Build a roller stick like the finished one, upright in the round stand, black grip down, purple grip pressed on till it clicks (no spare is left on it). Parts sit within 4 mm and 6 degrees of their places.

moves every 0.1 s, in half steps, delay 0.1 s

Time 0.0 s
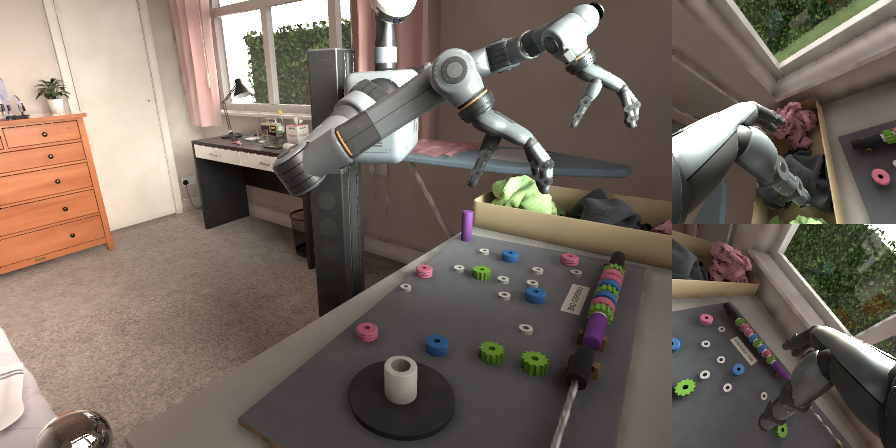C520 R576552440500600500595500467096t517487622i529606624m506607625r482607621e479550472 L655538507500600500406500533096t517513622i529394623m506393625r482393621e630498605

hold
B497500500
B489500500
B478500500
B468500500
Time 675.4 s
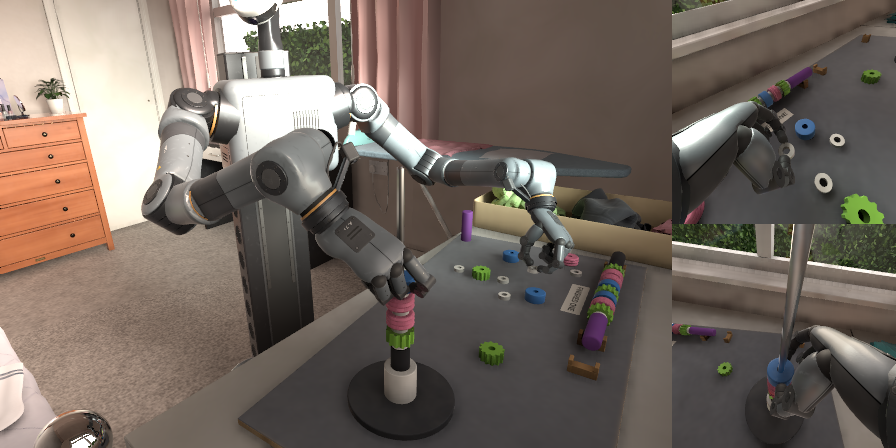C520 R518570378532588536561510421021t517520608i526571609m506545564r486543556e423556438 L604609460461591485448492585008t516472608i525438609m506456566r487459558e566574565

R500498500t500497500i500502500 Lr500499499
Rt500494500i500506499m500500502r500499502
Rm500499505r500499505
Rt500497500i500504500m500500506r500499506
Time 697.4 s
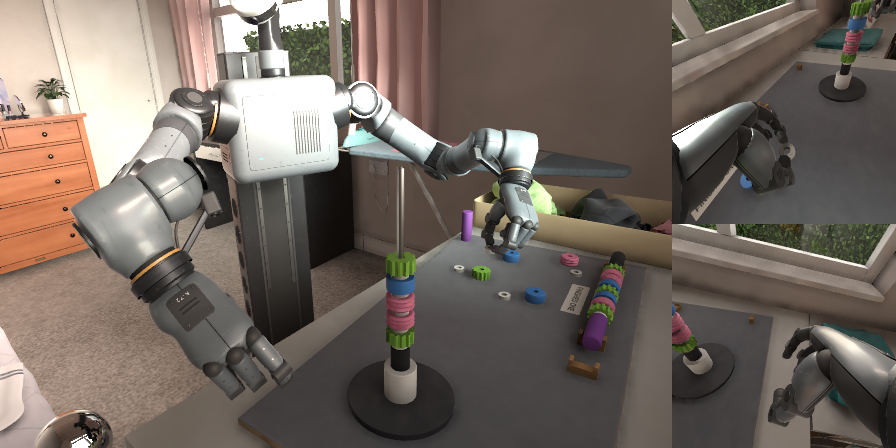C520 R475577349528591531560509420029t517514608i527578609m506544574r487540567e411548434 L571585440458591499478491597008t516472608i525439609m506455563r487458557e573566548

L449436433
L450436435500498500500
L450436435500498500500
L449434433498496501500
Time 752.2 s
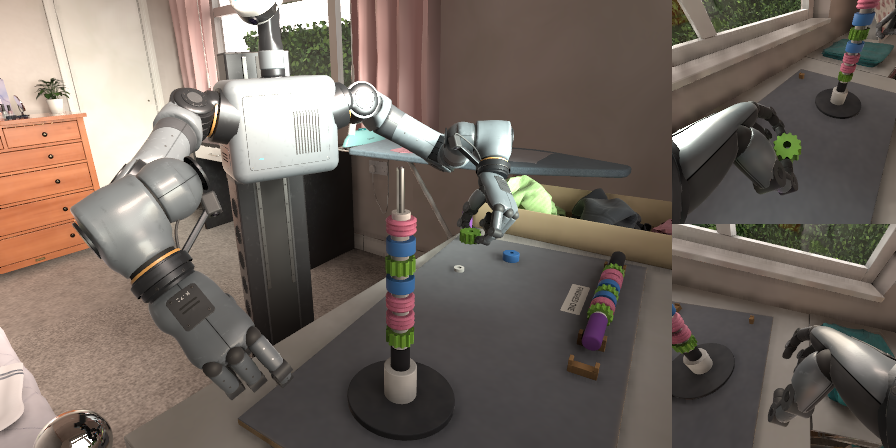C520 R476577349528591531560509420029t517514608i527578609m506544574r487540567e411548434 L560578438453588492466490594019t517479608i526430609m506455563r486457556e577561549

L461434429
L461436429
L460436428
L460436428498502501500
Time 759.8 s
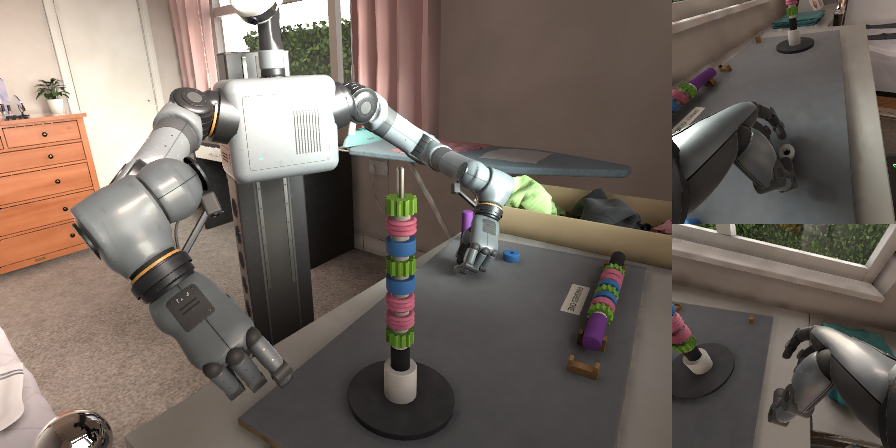C520 R475577349528591531560509420029t517514608i527578609m506544574r487540567e411548434 L569618481459591510504491600014t518475608i526432609m506456575r487460567e566563586

L501500502500496500500i500504500
L501498502500496500500i500504500
L500498500500496500500t500499500i500504500
Li500505500
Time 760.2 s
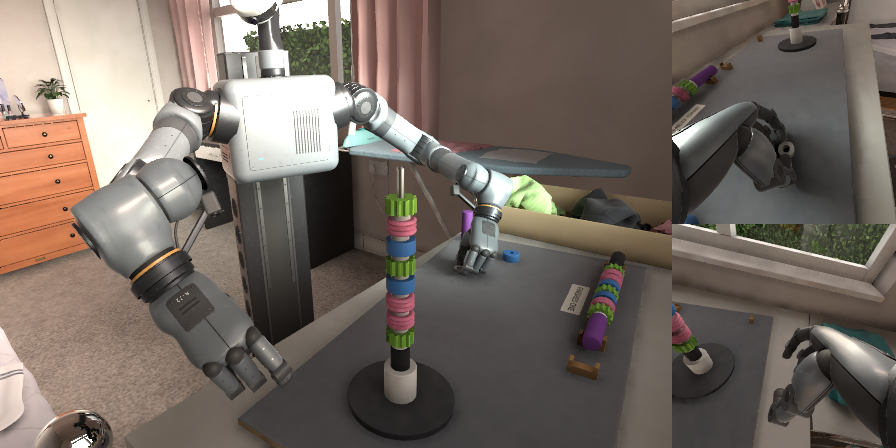C520 R475577349528591531560509420029t517514608i527578609m506544574r487540567e411547434 L569618482458591509501491600008t518472608i525437609m506456575r487460567e565563587

L500500500500498500500t500500499i500501499
L500500500500496500500t500497498i500502498m500500497r500500498
Lt501495497i500504497r500500497
L498498501500498500500m500500497
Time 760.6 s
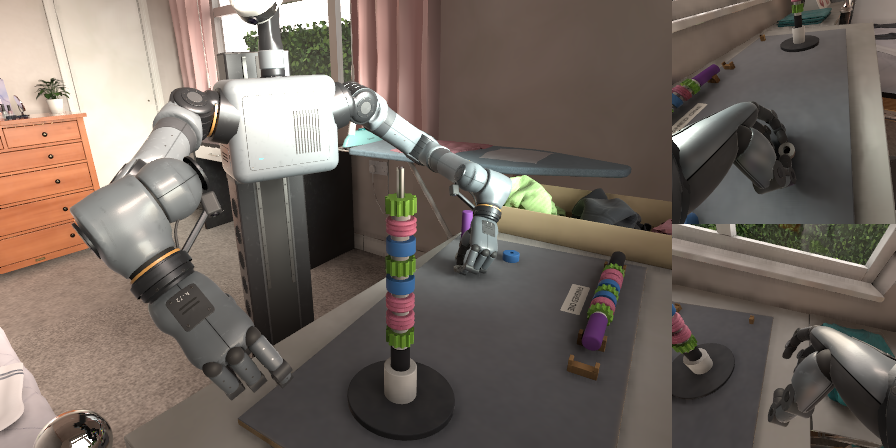C520 R475577349528591531560509420029t517514608i527578609m506544574r487540567e411547434 L569618481458591508499491600008t518471607i525438608m506456573r487460565e565563587

L498490501500498500500t500494498i499506498m500500497r500500497
L500478500m500500497r500500497
L500462500m500500497
L500454500m500500497r500500497
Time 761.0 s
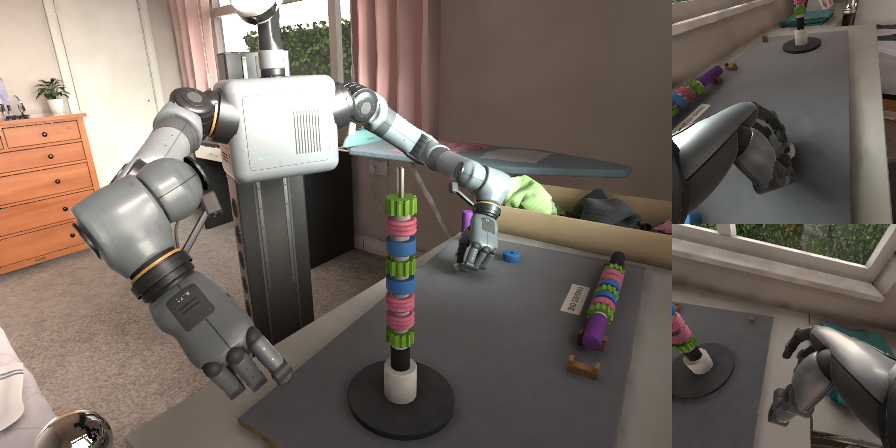C520 R476577349528591531560509420029t517514608i527578609m506544574r487540567e411548434 L569614482458591507498491600007t517471607i525438609m506456570r487460562e565562588

L500468500
L500488500t501496499i500504498m500500497r500500497
Lt501498500i500503499m500500497r500499498
Lm500500498
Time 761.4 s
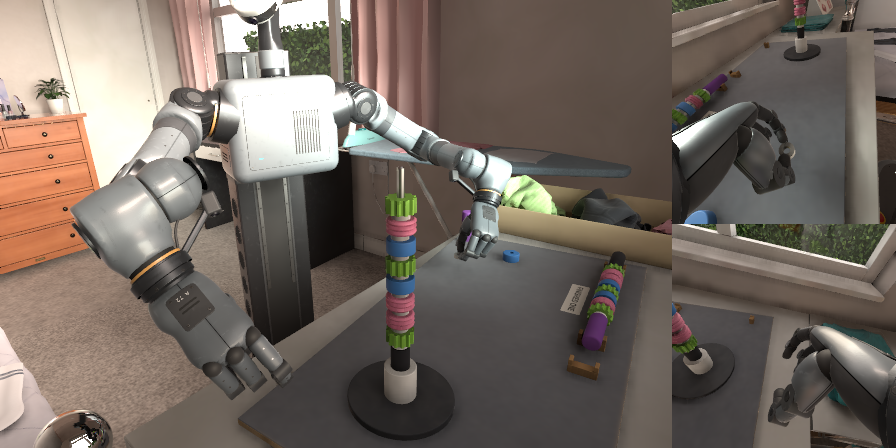C520 R475577349528591531560509420029t517514608i527578609m506544574r487540567e411548434 L569609482458591507498491600007t517471607i525438609m506456566r487460559e566561589

L499498498m500499500r500498500
L495490489t500496499i500503499m500500501r500499501
L489478474500498500500
L479462451500494500500
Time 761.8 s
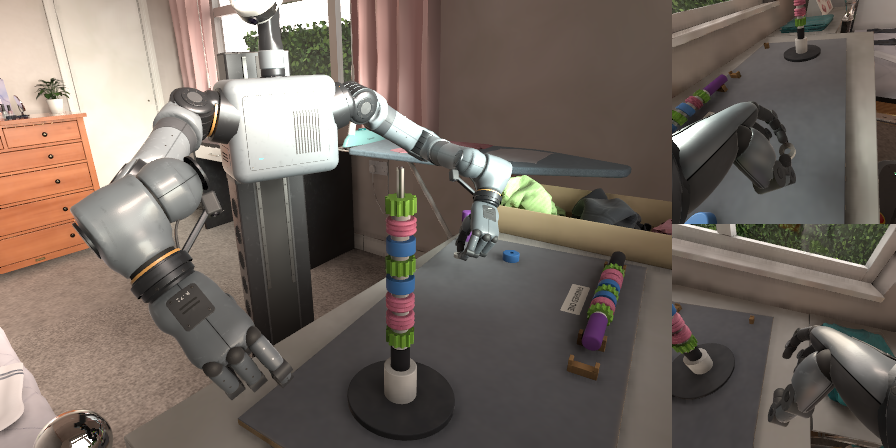C520 R476577349528591531560509420029t517514608i527578609m506544574r487540567e411548434 L568607480458591507498491600007t517471608i525439609m506456566r487458559e567561587

L471446432500494500500
L467438423499494498500
L466436421499494498500
L466436421498492501500
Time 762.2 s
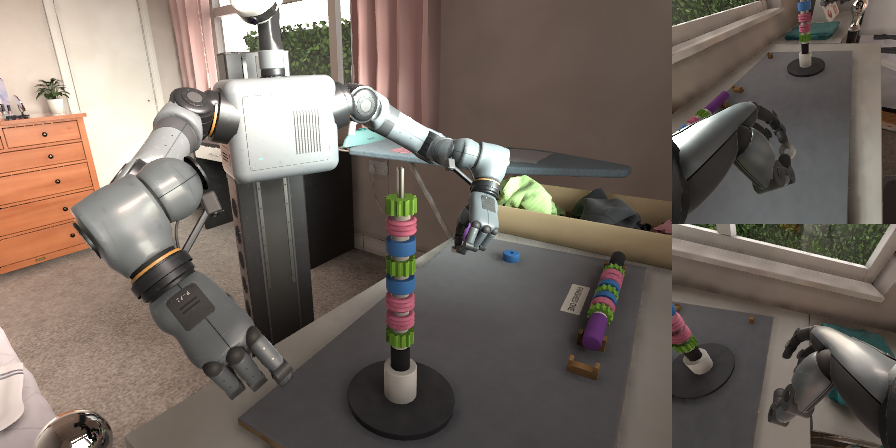C520 R475577349528591531560509420029t517514608i527578609m506544574r487540567e411548434 L562596465458591505494491599007t517471608i525439609m506456566r487458559e573561574

L466436421498492501500
L466436421500494500500
L467436420500494500500
L466436421498494501500
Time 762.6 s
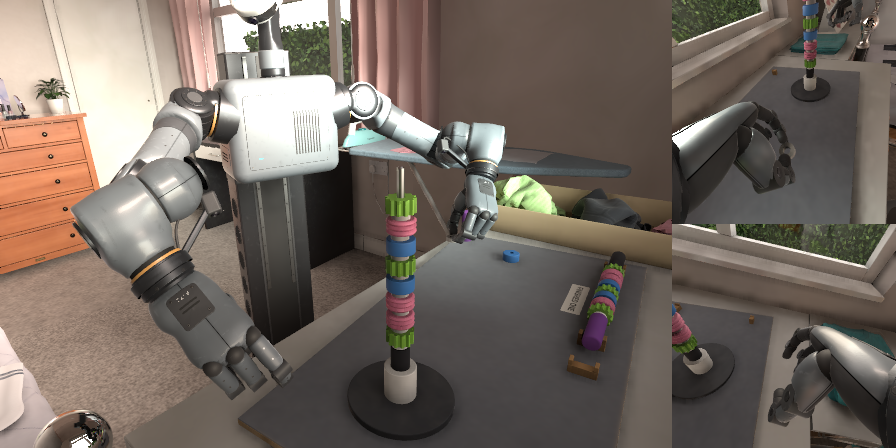C520 R476577349528591531560509420029t517514608i527578609m506544574r487540567e411548434 L554581447458591504489491599007t517471608i525439609m506456566r487458559e577560554

L466436421497492500500
L467436423499492498500
L466436421498494501500i500504498m500500501
L466436421498494501500
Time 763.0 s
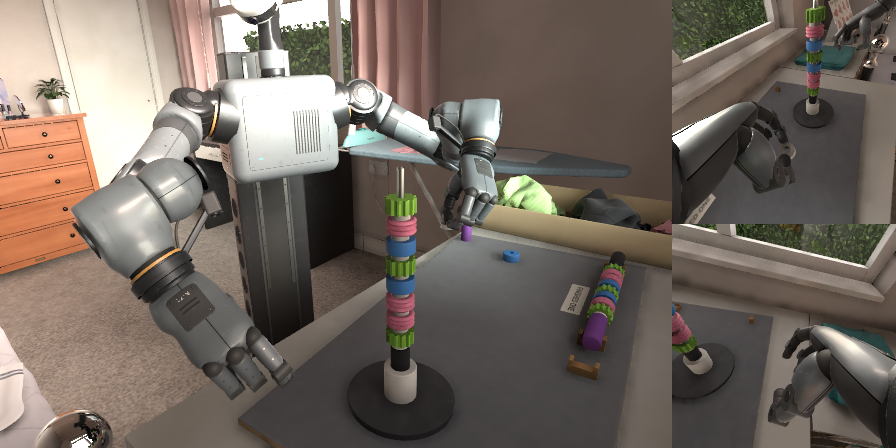C520 R476577349528591531560509420029t517514608i527578609m506544574r487540567e411548434 L547567430458591501484491598007t517471608i525439609m506456566r487458559e577556534

L466436421499492498500
L466434421499492498500
L467436423498494501500t501496498m500500499
L467436423498494501500t501495498i499505498r500500499
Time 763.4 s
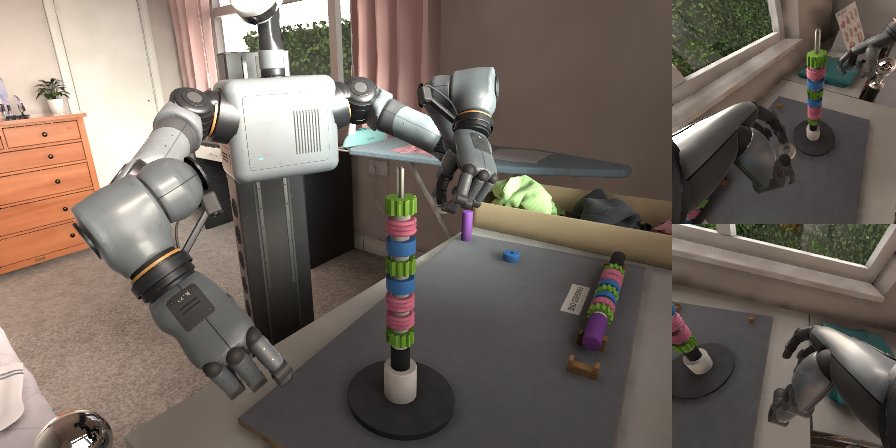C520 R475577349528591531560509420029t517514608i527578609m506544574r487540567e411548434 L539553412458591499479491597007t517471608i525439609m506456567r487458559e572548514

L466436421497492500500t501494498i499506497m500499498
L466436421499492498500m500499498r500499498
L465436424499494498500t501493497i499507496
L466438426497494500500t501492497
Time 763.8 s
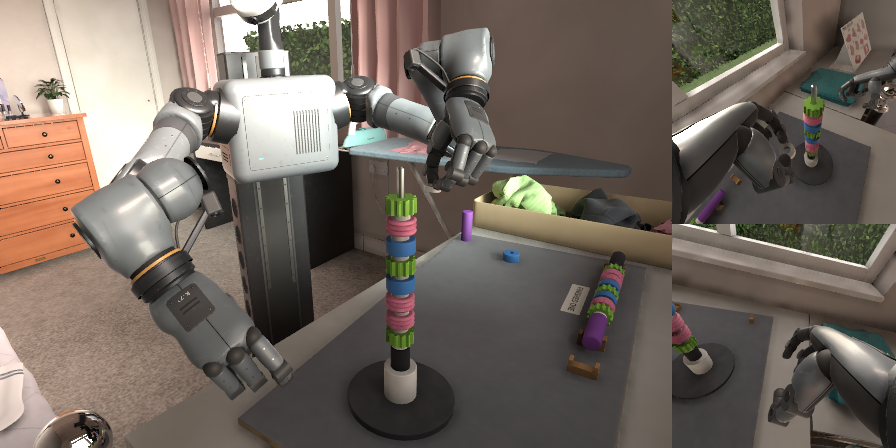C520 R476577349528591531560509420029t517514608i527578609m506544574r487540567e411548434 L531539395458591497474491596007t517471608i525439609m506455565r487458558e562535496

L469442429498494501500m500500499
L477456445498494501500
L487472465
L496488484
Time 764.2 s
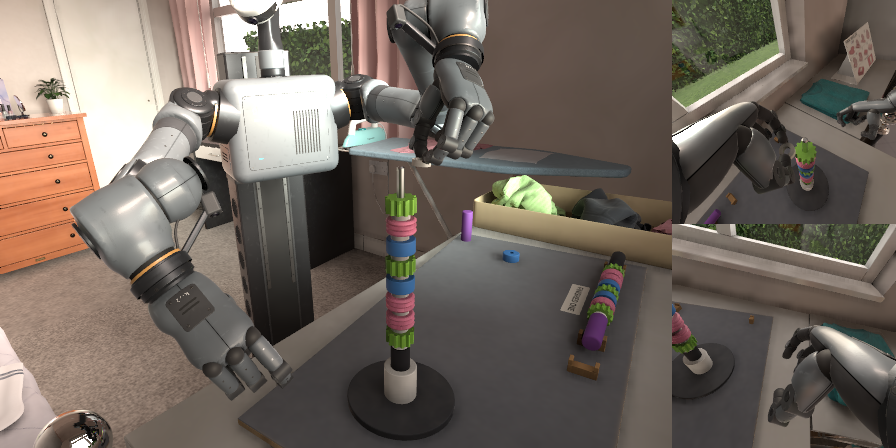C520 R475577349528591531560509420029t517514608i527578609m506544574r487540567e411548434 L525528381458590496471491595007t517471608i525439609m506455564r486457557e552524486

L500496497t501495498i499505498r500500499
L501500502499498498500t501496498i500504498r500501500
Lm500500502r500501501
L500500500500500500500m500501502r500501502
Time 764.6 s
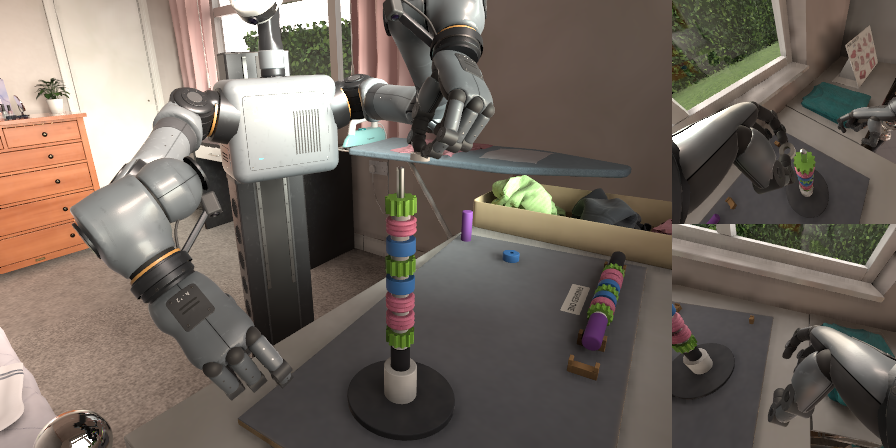C520 R476577349528591531560509420029t517514608i527578609m506544574r487540567e411547434 L525527380458591494470492595007t517471608i525439609m506455564r486458557e551523486

Lm500501502
hold
hold
L489498498500500497500
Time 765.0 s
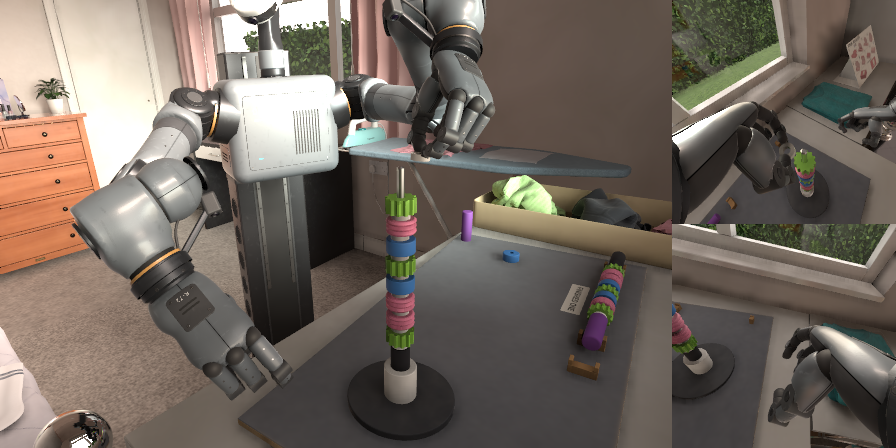C520 R476577349528591531560509420029t517514608i527578609m506544574r487540567e411547434 L525527380458591494470492595007t517471608i525439609m506456566r487458558e551523486

L476496498503500493500
L473496497504500492500
L476498498503500493500
L484504499502500496500
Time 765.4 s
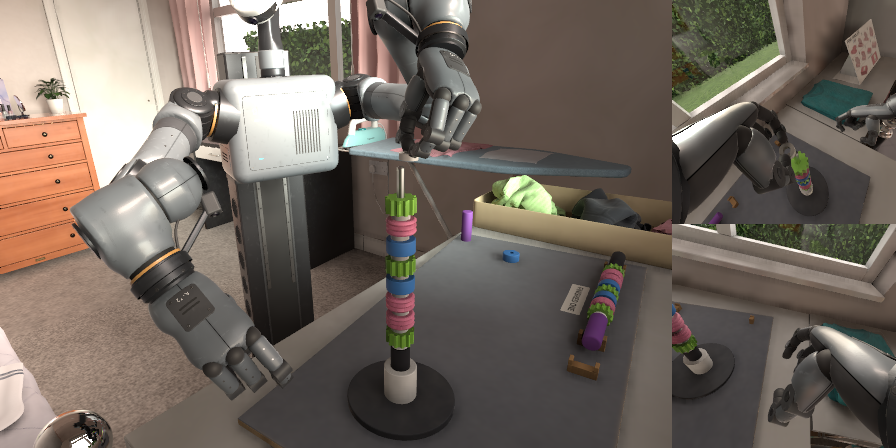C520 R475577349528591531560509420029t517514608i527578609m506544574r487540567e411547434 L520526379463593496469491595007t517471608i525439609m506456566r487458558e548521484

L493506500
L497508500
L500510500
L500516500
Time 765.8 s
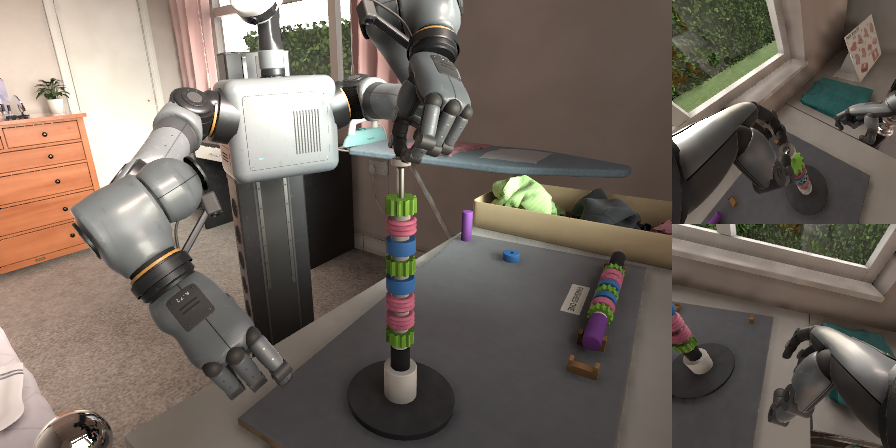C520 R475577349528591531560509420029t517514608i527578609m506544574r487540567e411548434 L519529379463593497469491595007t517471608i525439609m506456566r487458558e547522484

L500522500
L501530502
L501532502
L501528502
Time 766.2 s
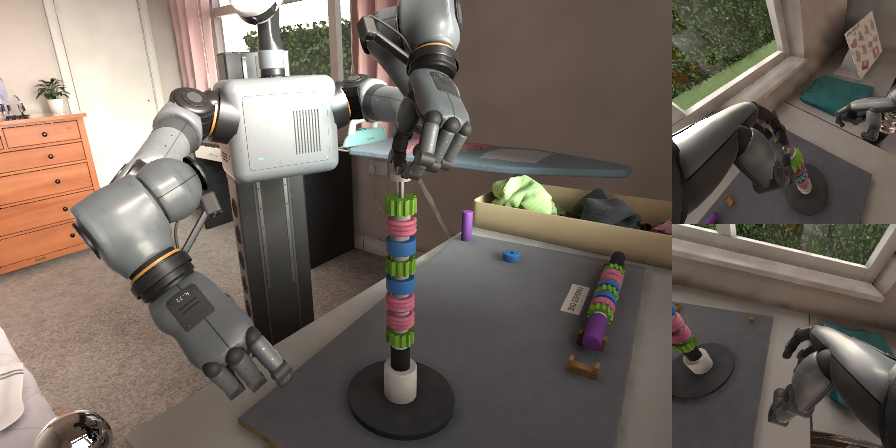C520 R475577349528591531560509420029t517514608i527578609m506544574r487540567e411548434 L519535379463593497469491595007t517471608i525439609m506456566r487458558e548526485

L498518501t501497499i500503498m500500501r500500501
L500510500502498499500t500499500i500501500
Lt500501500i500499500m500500499r500500499
L500500500500498500500t500502500i500498500m500500499r500500499
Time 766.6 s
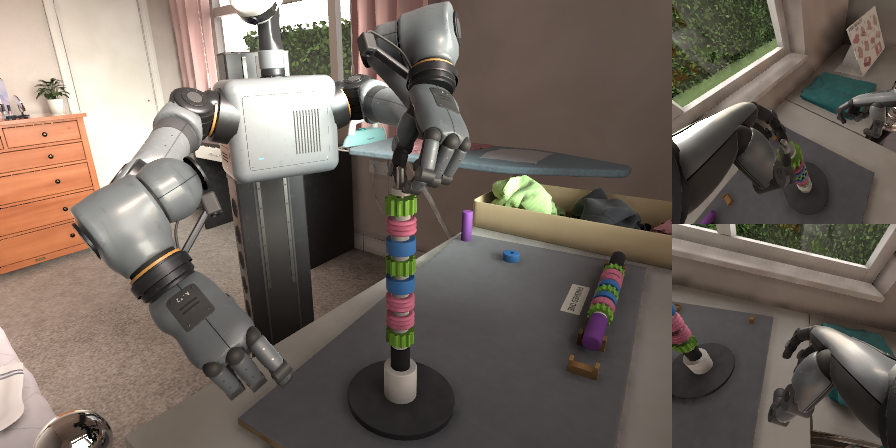C520 R475577349528591531560509420029t517514608i527578609m506544574r487540567e411547434 L519537379464593497468490594007t517471608i525439609m506456566r487458559e549527485

L504498502500496500500t500503500i500497500
L518498504t500506500i501493500m500500504r500501503
L534498510500500500500t500502500i500496500m500500506r500501505
L555504529499506498500t500506500i501493500m500501507r500501506e543510526
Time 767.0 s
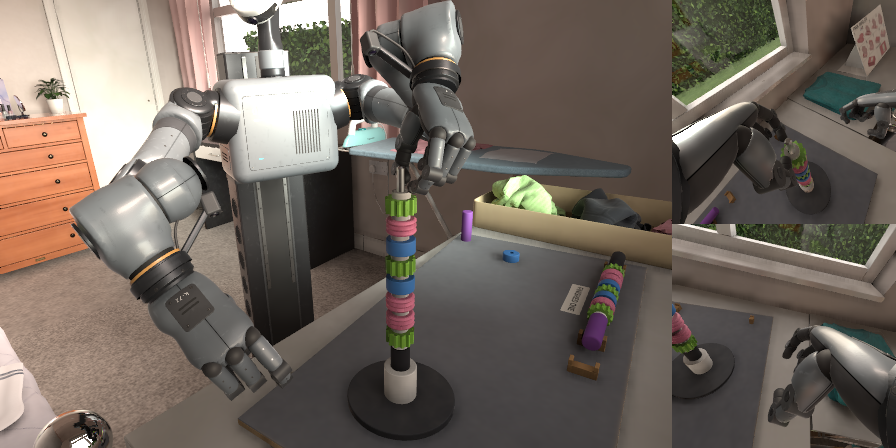C520 R475577349528591531560509420029t517514608i527578609m506544574r487540567e411548434 L523537380464593497467490594014t517476608i526433609m506456569r487459561e551528486

L569510551498512497500t500506500i501493500m500500505r500501505
L562520576498516497500m500500504r500500504
L544526584498520497500
L520518555498514497500
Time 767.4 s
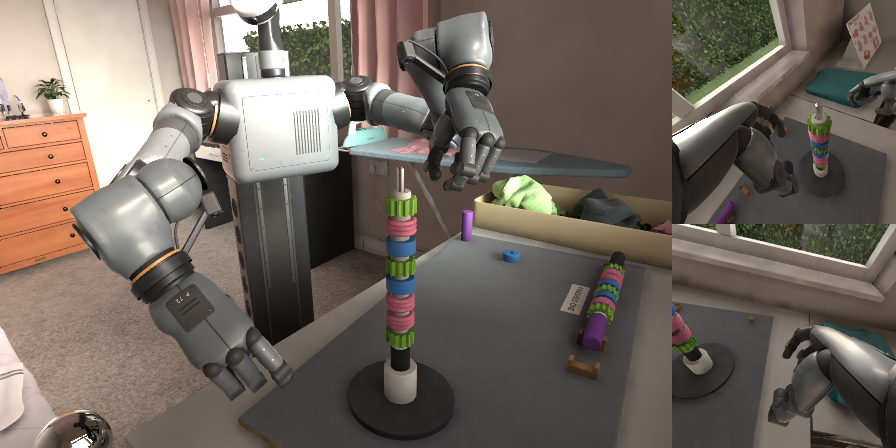C520 R476577349528591531560509420029t517514608i527578609m506544574r487540567e411548434 L536541395466594498478494597023t517481608i526426609m506456574r487460566e565536499

L504506519
L497500500
hold
hold
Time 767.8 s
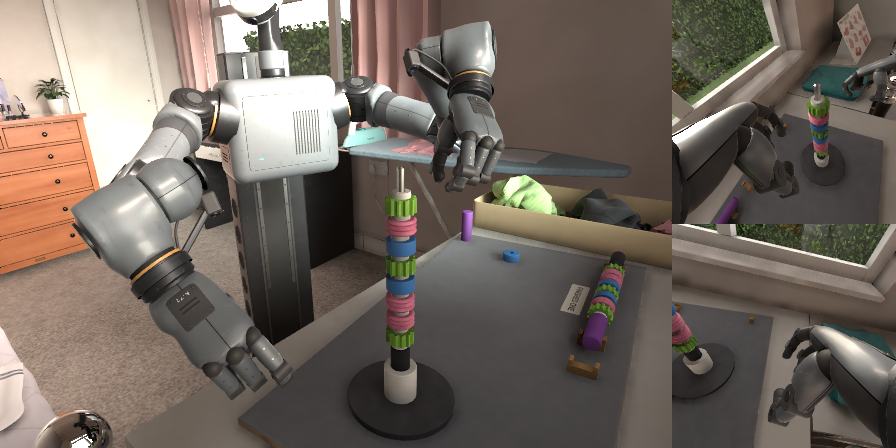C520 R475578349528591531560509420029t517514608i527578609m506544574r487540567e411548434 L536542397467594499480494598023t517482608i526426609m506456575r487459566e566537500

hold
hold
hold
Lt500500501i500499502m500500501
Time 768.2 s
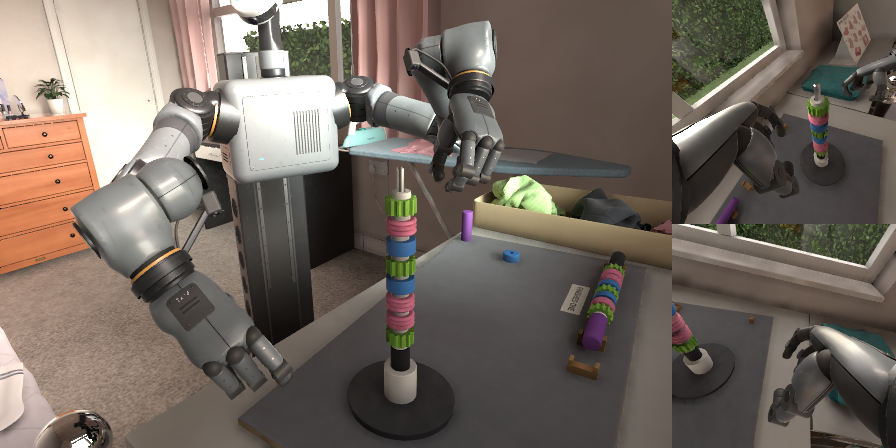C520 R475577349528591531560509420029t517514608i527578609m506544574r487540567e411548434 L536542397467594499480494598023t517482608i526426609m506456575r487459566e566537500

Lt500505507i500492509m500499511
Lt500515514i501480515m500485534
Lt500526513i502474512m500462546
Lt500525508i502480506m500442538
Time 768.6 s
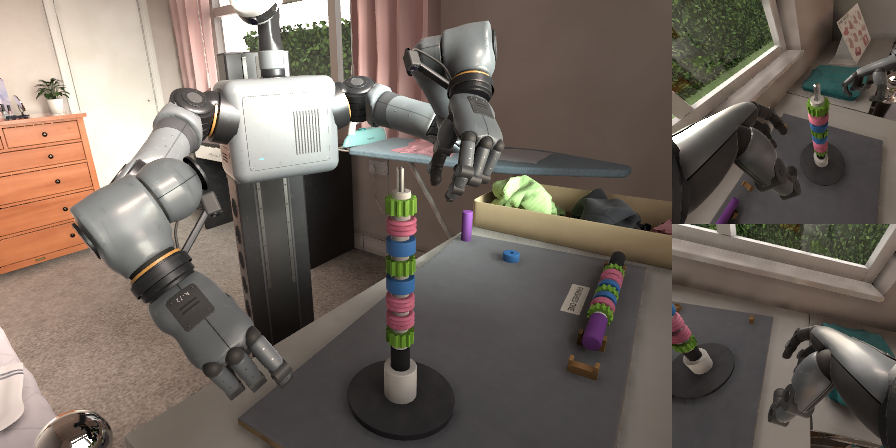C520 R475577349528591531560509420029t517514608i527578609m506544574r487540567e411548434 L536542397467594499480494598052t517495621i528407624m506445607r487459566e566537500

Lm500454518
Li501495499m500472502
Lt500503499m500487499
hold
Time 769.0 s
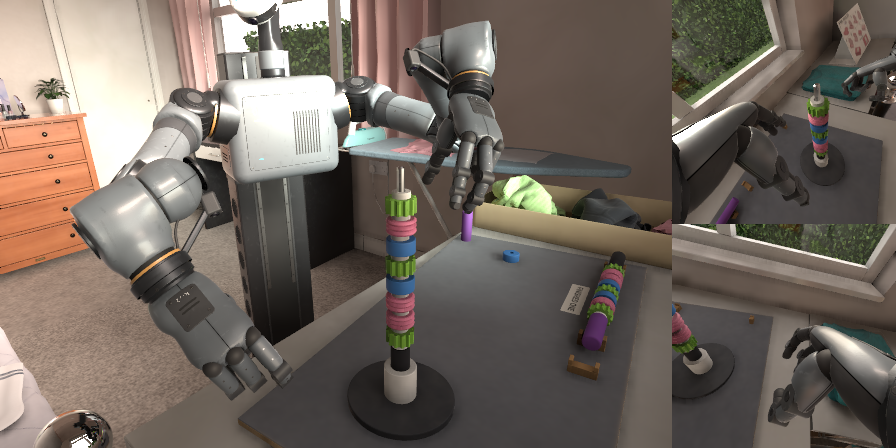C520 R475577349528591531560509420029t517514608i527578609m506544574r487540567e411548434 L536542397467594499480494598096t517512622i529396624m506395624r487459566e566537500

hold
hold
hold
L506504515500504500500t500490502i500503501m500503500
L512510533500508497500t500485502i499508501m500509500
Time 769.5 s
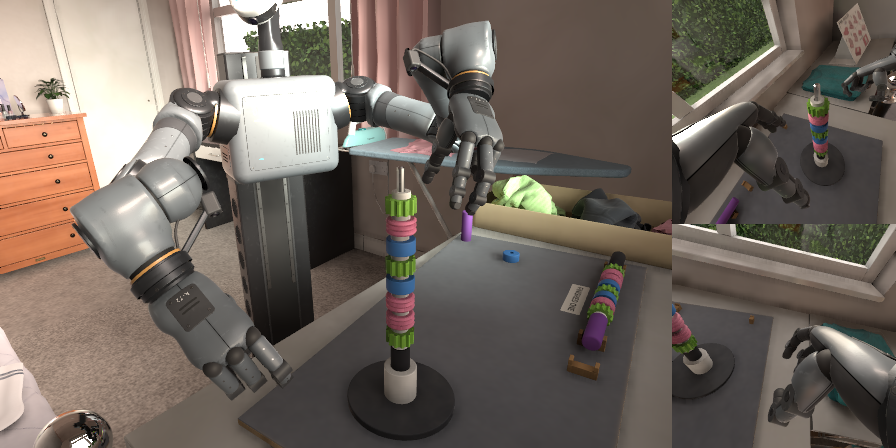C520 R475577349528591531560509420029t517514608i527578609m506544574r487540567e411548434 L537542398467594499481494598096t517511622i529396624m506393625r487459566e567538501

L522520558499514496500t500483501i499511500m500512500
L530526579496520495500t500488500i499510499m500512500
L534530591496522495500t500489500m500512500
L535532596496522495500t500490500i500506499m500512500
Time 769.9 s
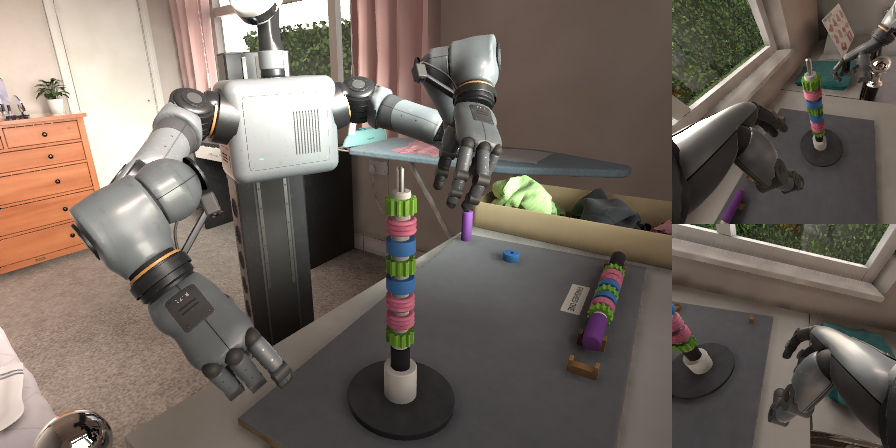C520 R476577349528591531560509420029t517514608i527578609m506544574r487540567e411548434 L543548414471596501493497600068t517493624i528409625m506408625r487459566e575545515

L535532596498524494500t500488500i499510500m500512500
L535532596498524494500t500493500i499513500m500512500
L533532597498524494500i499511500m500505500
L533532597498524494500t500498500i500505500m500505500e516508602
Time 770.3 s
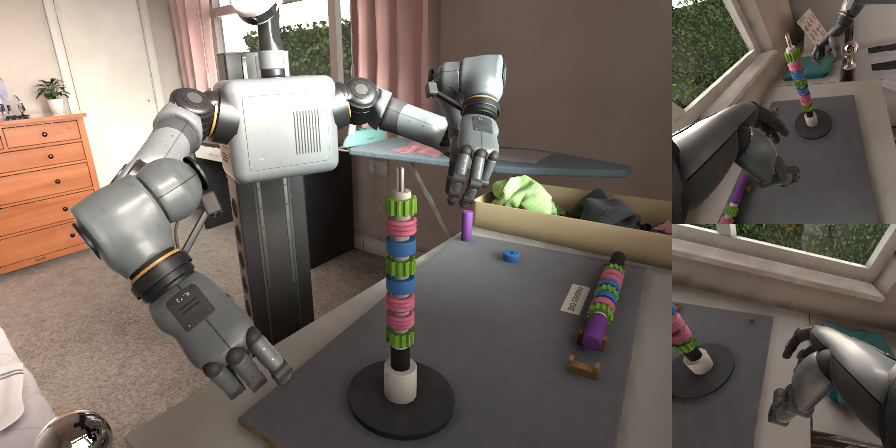C520 R475577349528591531560509420029t517514608i527578609m506544574r487540567e411548434 L551555435476597503511500599045t517483624i526422625m506421625r487459566e581550537

L535532596498524494500t500501500i500500501m500501500
L535534596498524494500t500496500i500501500m500504500r500500499
L535534596498524494500t500501500i500501500m500501500r500501500
L535532596498524494500t500495499i500504499m500503499
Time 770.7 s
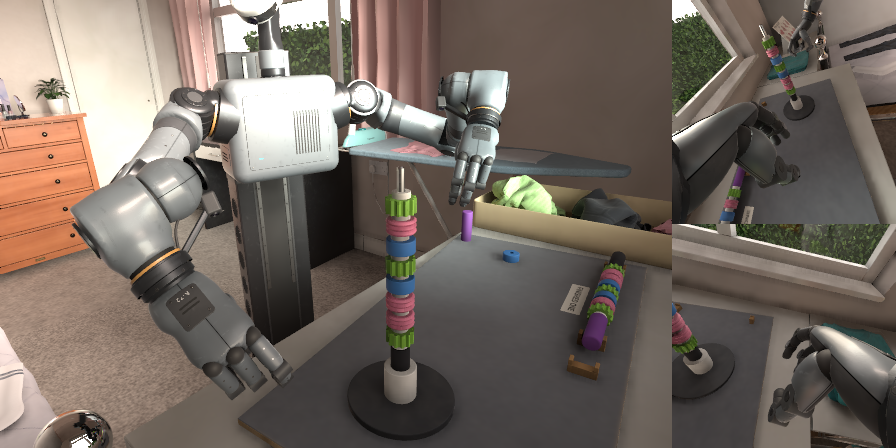C520 R475577349528591531560509420029t517514608i527578609m506544574r487540567e411547434 L559563459482598504530502595041t517482624i526424625m506424625r487460566e581551559

L535532596498524494500t499500500i500501500m500501500r500500501
L536532598498524494500t499500500i500501500
L536532598498524494500t500501500
L535534596498524494500
